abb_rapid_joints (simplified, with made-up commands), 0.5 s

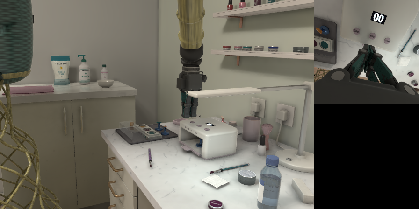R joints 110 47 36 106 94 49 56, 686 -321 150, 0 0 -100, -6 -100 0, 0. Torso joints 799. Camera 127 -1118 394, 46 86 -22, 88 -47 1
MoveAbsJ [109.8,46.5,36.2,106.3,93.7,49.1,55.7], v10, fine, tool0;
g_MoveTo 0.2;
Set_torso [798.5];

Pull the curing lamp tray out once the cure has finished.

MoveAbsJ [106.1,46.5,33.8,107.8,87.6,44.7,60.4], v150, fine, tool0;
g_MoveTo 57.9;
